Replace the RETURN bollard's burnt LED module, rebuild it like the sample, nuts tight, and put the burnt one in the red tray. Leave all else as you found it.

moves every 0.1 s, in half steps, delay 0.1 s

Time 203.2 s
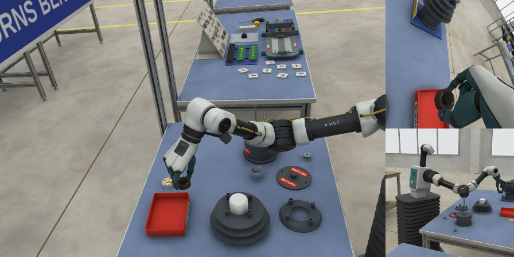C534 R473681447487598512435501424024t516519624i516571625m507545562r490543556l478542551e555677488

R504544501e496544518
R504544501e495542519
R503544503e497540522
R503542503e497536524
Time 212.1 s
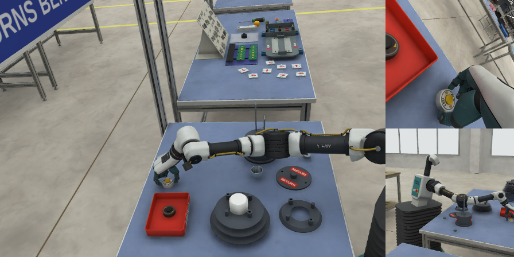C534 R451725500498599517401500488029t515516625i515577626m507543574r490540566l479539560e555692499

Rt500504500i500494500
Rt500505500i500494500
Rt501505499i501494499
Rt501514497i502487497m500500498r500500498l500500498
Rt502521495i503479494m500500497r500500497l501500497
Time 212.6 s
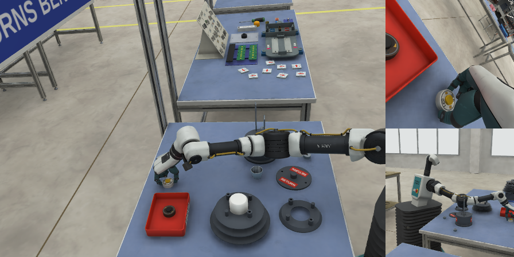C534 R451725500498599517401500488025t515518625i515573626m507543574r490540566l479539560e555692499

Rt502523494m500500497
Rt502523494i503478494m500500497r500500497l501501497
Rm500500497r500500497
Rm500500497l500500498
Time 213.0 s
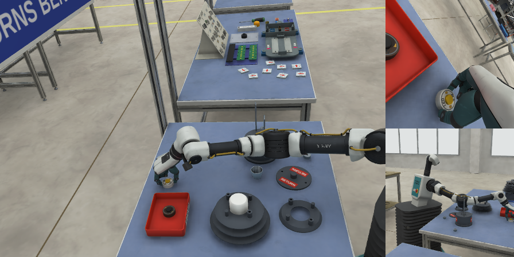C534 R451725500498599517401500488023t515520624i516572625m507543570r490540562l479540556e555692499

Rm500500497r500500497l500500498
hold
R506482499500498500500m500500497r500501497l500501498
R507460497500496500500
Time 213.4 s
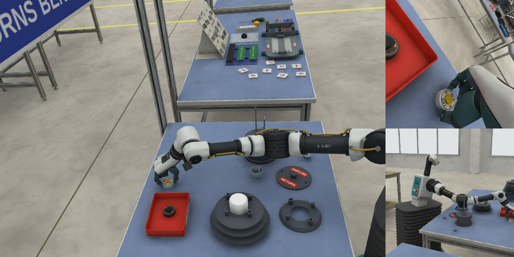C534 R451725500498599517401500488023t515520624i516572625m507543567r491540559l479540554e555692499

R504442484500490502500
R498438463500482502500m500501498r499501499l500501498
R493442441500476500500
R497448417500470500500
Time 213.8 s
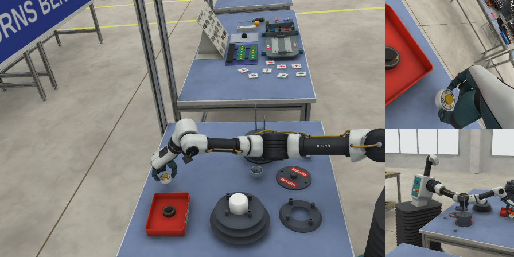C534 R450715496496599517402500479023t515520624i517572625m507544564r490541557l478541552e553691495

R502452402502468500500i501478494m500501499r500501499
R515458399502466500500
R525462395500466500500
R540468398498466500500
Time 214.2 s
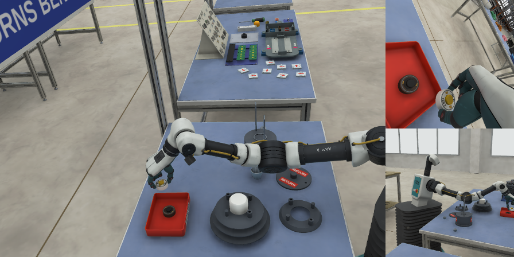C534 R450707477493598517409501459024t515520624i514572625m507545563r490542556l478542551e548691481

R549472403498466500500
R563474414498466500500
R572476420498466500500
R575480435498470500500
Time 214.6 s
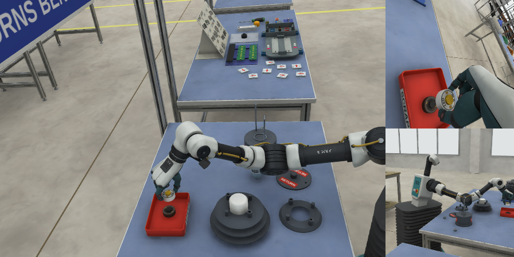C534 R459702458489598514421500439024t515520624i514572625m507545563r490542556l478542551e549694482

R572484447498472500500
R560488463498478500500
R549490474498484500500
R530494486
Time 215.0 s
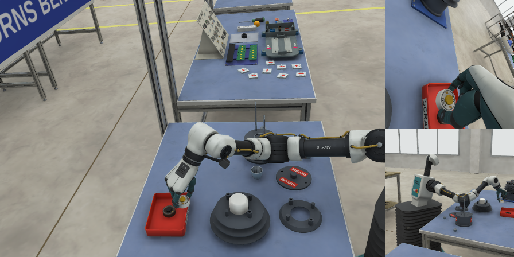C534 R471700448487598512433500426024t515520624i514572625m507545563r490542556l478542551e553693494

hold
hold
hold
hold
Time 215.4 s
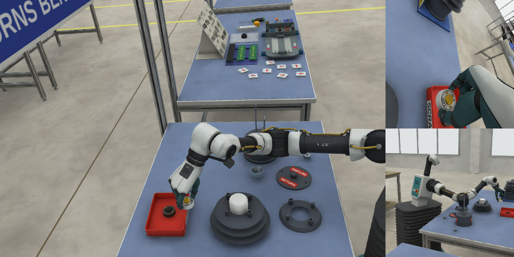C534 R474700447487598511434500425024t515520624i514572625m507545563r490542556l478542551e554690498

R504494501500498500500t501522495i504477494r500501500
hold
R506488501e499500494
R505476503e500492492
R505460503e499484485
